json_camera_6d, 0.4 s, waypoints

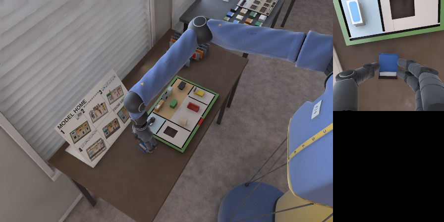R -108 167 1369, 4 55 83, 72 56 -40, 44, tips 0 -34 176, 15 32 178, -15 32 178. Base. Camera 1285, 1 -57 -82
{"arm": {"position": [-0.108, 0.167, 1.369], "rotation": [0.689, -0.617, 0.381, 0.724, 0.558, -0.405], "gripper": 0.044, "thumb": [0.000, -0.034, 0.176], "index": [0.015, 0.032, 0.178], "middle": [-0.015, 0.032, 0.178]}, "base": [0.000, 0.000, 0.000]}

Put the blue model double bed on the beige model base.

{"arm": {"position": [-0.045, 0.129, 1.397], "rotation": [0.988, -0.150, 0.034, 0.141, 0.796, -0.589], "gripper": 0.029, "thumb": [0.000, -0.007, 0.167], "index": [0.015, 0.009, 0.172], "middle": [-0.015, 0.012, 0.172]}, "base": [0.000, 0.000, 0.001]}
